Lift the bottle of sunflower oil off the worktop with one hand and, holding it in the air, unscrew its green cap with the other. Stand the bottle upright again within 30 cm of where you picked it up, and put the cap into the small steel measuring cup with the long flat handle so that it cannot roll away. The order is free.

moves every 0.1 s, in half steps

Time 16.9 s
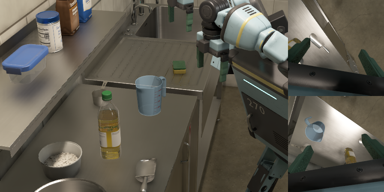C530 R533670683500600500550500413110e574645742 L553679599500600500549500413110e607648549

hold
R496508497e488506504 L500502500500502500500
R491520491498500500500e473516510 L498506498500506500491
R477544481492508497500e464524515 L492512497500514498500
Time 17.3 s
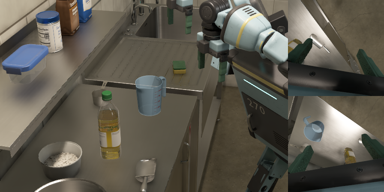C530 R532673681500600499549499413110e571647743 L553680599500600500547500411101e607648549

R464568470483520496500e466526515 L488518498500524498490
R455588462477532491500e466528517 L480526499500532498500
R452596456472544486500 L471534498500540500487
R447596452467554480500 L460538499501546506500
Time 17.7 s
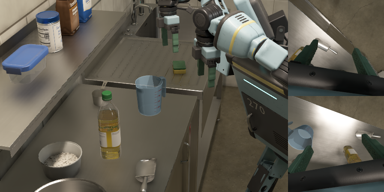C530 R522692673506598481523480405110e563653746 L548686598500600500522500402078e603653548

R445594453465560476500 L449540499503548510487
R444588457464564470500 L444538501504546514500
R442582459463566464500e464546519 L438536504504542518491
R441578463463568461500e464548515 L434532505503536522500
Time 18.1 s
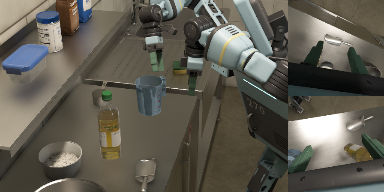C530 R510711663512587452471456415110e554662749 L535694599490599504489503401056e596660547

R437574466462568459500e464552515 L432530505503532524500
R433568466464566454500 L430524505503530524500
R427566469464564452500 L428520503501526526500e486520500
R420566474463560450500 L430518503500522528500
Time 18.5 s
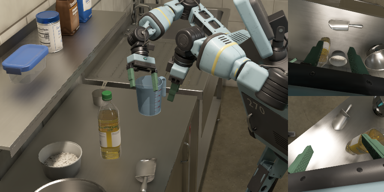C530 R495726657509566426423458453110e545674752 L520699600473596509468500405056e592666546

R416562477465554450500 L436514502499518526500
R415556481467546452500e450558484 L446510501501514522500
R417552485470536457500e450536470 L457506498500510518500
R418550489473530461500e448524458 L467504496498508514500
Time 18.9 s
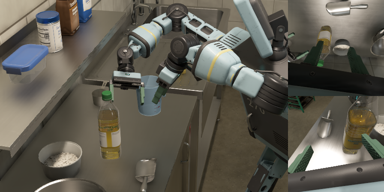C530 R478738652504545411402483487110e534686748 L509701600460591513459494409056e590669546

R420546492476524467500e445526451 L478502499499504510500
R427538493481516474500 L488502502499502506500
R445526495486510484500 L494500501
R467516496493506491500
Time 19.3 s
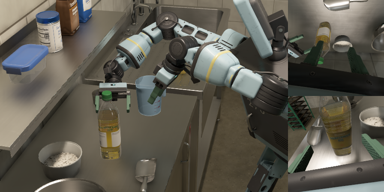C530 R464745651501533406400499498110e524692738 L506701600457589512457492410056e589670546

R486506498
hold
R500500500
hold
R500502498
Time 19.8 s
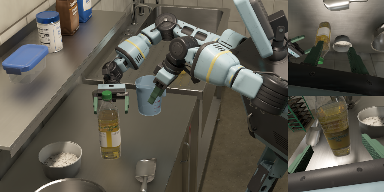C530 R463746651501533406400500499110e523692737 L506701600457589512457492410056e589670546

R498504488
R499508474500498500495
R496516454500496500500
R496518436500496500495
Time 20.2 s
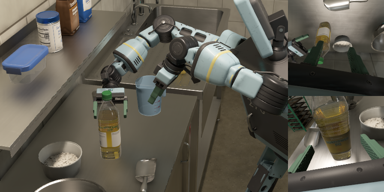C530 R463748643503533406400500497101e520693733 L506701600457589512457492410056e589670546

R498512424
R500504421500500500497
R501500431
R501500447500500500495
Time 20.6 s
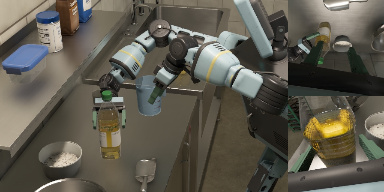C530 R463749628504533406400500496093e515694722 L506701600457589512457492410056e589670546

R502500466
R501500480500500500495
hold
R500498498500502500495
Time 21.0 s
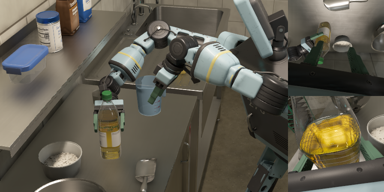C530 R463749624504533406400500496083e514694719 L506701600457589512457492410056e589670546

hold
R500500502500500500495
hold
R500502502500500500495
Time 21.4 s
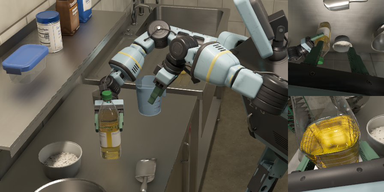C530 R463749624503533406400500497077e514693719 L506701600457589512457492410056e589670546

hold
R500502502500500500495
R500498502
R500488502
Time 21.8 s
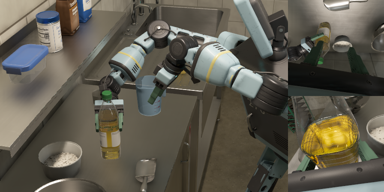C530 R463749624503533406400500497076e514693719 L506701600457589512457492410056e589670546

R500474502
R500456500
R500446498
R500452500
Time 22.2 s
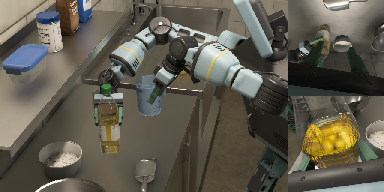C530 R463742624503533406400501497076e515690720 L506701600457589512457492410056e589670546

R500462500
R500478500
hold
hold
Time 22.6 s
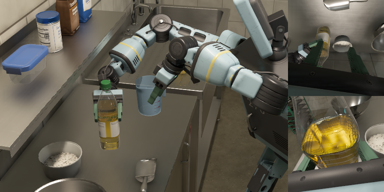C530 R463738624503533406400501497076e516687721 L506701600457589512457492410056e589670546

hold
R507496493499500504500
R516496482501498508500e499492494
R528496466504496514500e500482488
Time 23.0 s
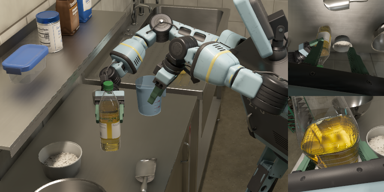C530 R465738621503534406400496496076e516687721 L506701600457589512457492410056e589670546

R536496455507494521500e500482486
R544502452510492527500
R547500456510492531500
R549494455510492531500
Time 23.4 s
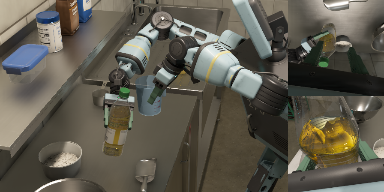C530 R474739611499540409403476490076e516683718 L506701600457589512457492410056e589671546

R555500457512492529500
R557500456512492527500
R555498460509494521500
R543498470506496513500
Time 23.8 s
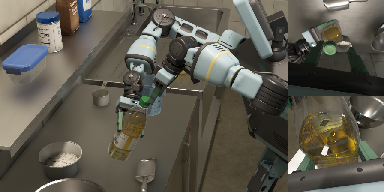C530 R486740602496547412410461483076e516679714 L506701600457589512457492410056e589671546

R528498484
R513496494501500504500
hold
hold
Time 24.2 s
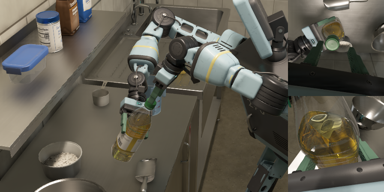C530 R489740600495547412410459483076e516678713 L506701600457589512457492410056e589671546

L499504504
L495510511500500500495
L492520515
L488526516500500500497
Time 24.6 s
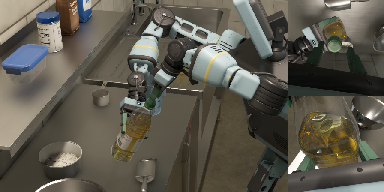C530 R488740600495547412410459483076e516678713 L505704602457589512457492410048e588671548

L487524510
R502496500 L493516505
R502496500 L498508502
hold
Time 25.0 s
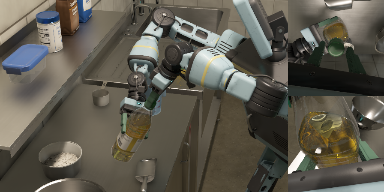C530 R489740600495547412410459483076e516678713 L503707603457589512457492410048e586673549

hold
L500498500500500502460
L500498500500500502460
L502498500500500500460
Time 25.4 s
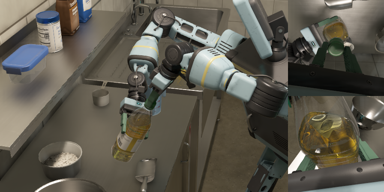C530 R489740600495547412410459483076e516678713 L503707603456589513457492410036e586673548

L502500500500500500490
L502500500500500500490
L502500500500500500490
hold
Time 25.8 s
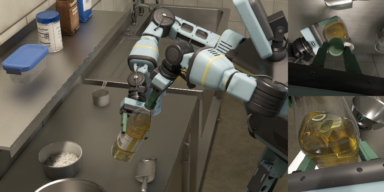C530 R489740600495547412410459483076e516678713 L503707603456589513458492410035e586673548

hold
hold
hold
hold
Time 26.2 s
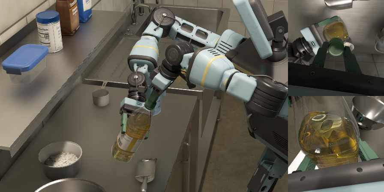C530 R489740600495547412410459483076e516678713 L503707603456589513457492410035e586673548

L502498500510480497500
L502498500521456493500
L500498500535430489500
R498494500496506503500 L500498500545410488500e506488501
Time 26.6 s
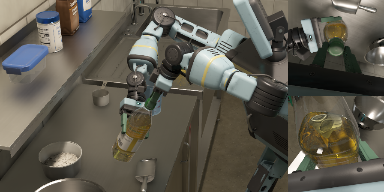C530 R489740600497548413411460481076e517677712 L503707603457589513492510401035e586673548

L502496500547404486500
R500494502496504503500 L502496502547406486500
L502500502545408488500
L502498500545406488500e508484503
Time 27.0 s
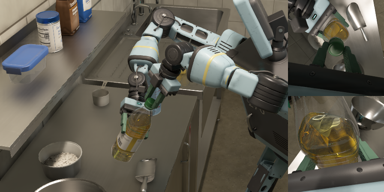C530 R488740600494547412410459484076e516679714 L503707603457589513558538428035e587671549

R502496500 L502496500545406488500
L502496500545408488500
L502496500545408488500
L502496500545406488500e511482505
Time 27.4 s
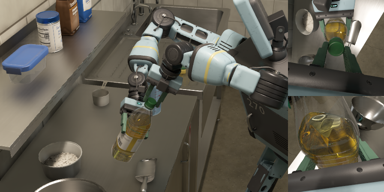C530 R489740600495546412410459484076e516679714 L503707603457589513590544496035e589668550

L502496500545406488500
L502496500545408488500
L500494500545408488500
L500494500545406488500
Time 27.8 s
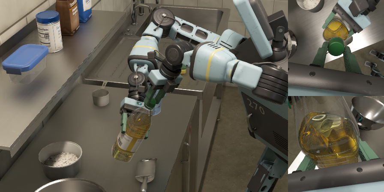C530 R489739600495547412410460484076e516679714 L503707603457589513571524566035e590665551

L502494500545406488500e511476511
L502494498545406488500
L502494498545406488500
L502496498543406488500
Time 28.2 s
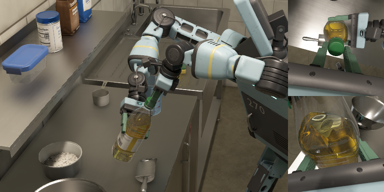C530 R489740600495547412410460484076e516679713 L504707603457589513511490599035e592661553

L500494498543408488500
L502494498543406488500e513476519
L502492498545406488500
L502492498545406488500
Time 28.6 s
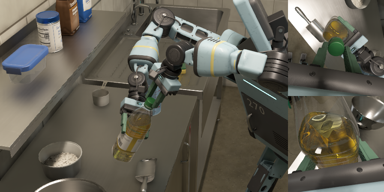C530 R489739600495547412410460484076e516678713 L504707603457589514446462575035e594657556

L502492498543408486500
L502494498545408486500
L502494498545406488500
R500498502499498504500 L502494498541412489500e514476526
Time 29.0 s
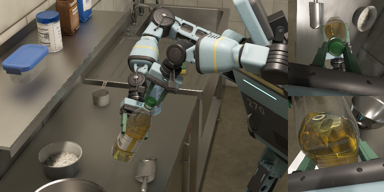C530 R488740600495547412410460484076e516679713 L504706603456589513411455509035e596653560

L502498500525446493500
L502498500510480497500
hold
hold
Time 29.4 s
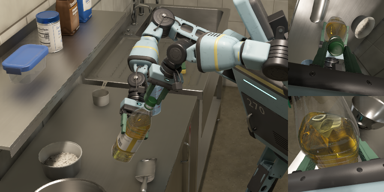C530 R488740600495547412410459483076e516679713 L504705603457589513410458491035e597651562

L506488499e503500492
L514476496498504502500e505502479
L518468496489526509500e509506461
R500496502 L516472500480550517500e510508456
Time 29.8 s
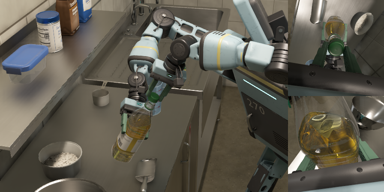C530 R489740600495547412410459483076e516679714 L506700602454588514412453505035e599652558

R497494504 L508484503469568524500e511508460
R491500509500500498500 L501506508463578529500
R482500516497502494500 L496516513460582533500
R473502526497502492500 L492520513456582536500
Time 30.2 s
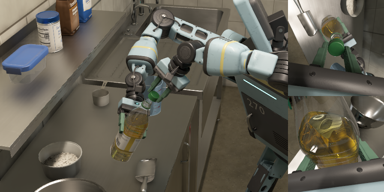C530 R486741602496546411409462484076e516680715 L506701604444581520444446563035e600655549

R466500533494504487500 L492524515455580538500
R461500537492506483500 L490528515453578538500
R459498542489508481500 L490532517451576541500
R457496542489510479500e503514520 L488534518449574541500
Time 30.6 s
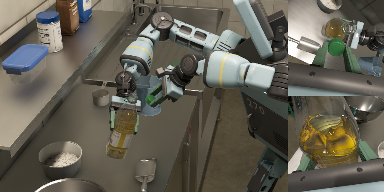C530 R477741611498541409404474491076e516684719 L504708607435571527505469595035e598661543

R457494542491510479500 L488538520447570543500
R457496542491508479500 L486538520445566545500e490514497
R457500542491508479500 L487540522445562545500e489508508
R459504542491508479500 L485542524447556543500
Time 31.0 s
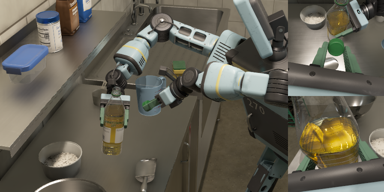C530 R467741620499535406401490498076e516687722 L500716612428561533553517583035e596664542

R468514534493508481500 L487542522451548541500
R477522523496506486500 L487538522455540538500
R489526509497504492500 L485546524457534538500
R496522503 L482552529461528537500
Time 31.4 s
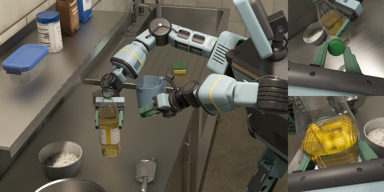C530 R463747624498533405400499502076e515692722 L497726617422551536562558553035e591670544

R500516502500500498500 L479562537474516532500
R500508502 L477564541491504523500e454600506
R502506500 L482550533502500514500
R502502500 L489530522503500508500
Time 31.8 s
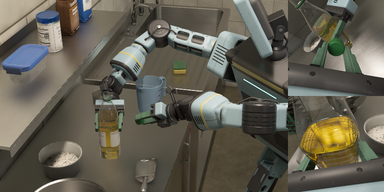C530 R463749624499533406400500502076e514693721 L492738624416541536555570547035e582689545

L495516509
hold
L500500500
hold
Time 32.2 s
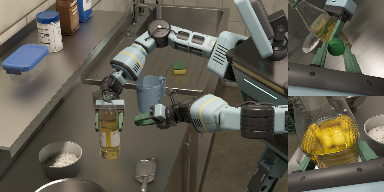C530 R463749624498532405400500502076e514693721 L492739625416541536554570547035e581692546

R500496500500500500500
hold
hold
hold
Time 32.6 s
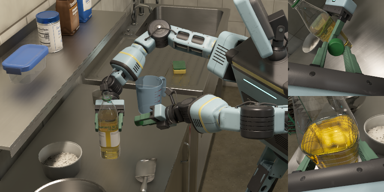C530 R463749624498533405400500502076e514693721 L492739625416541536554570547035e581692546

hold
hold
hold
hold
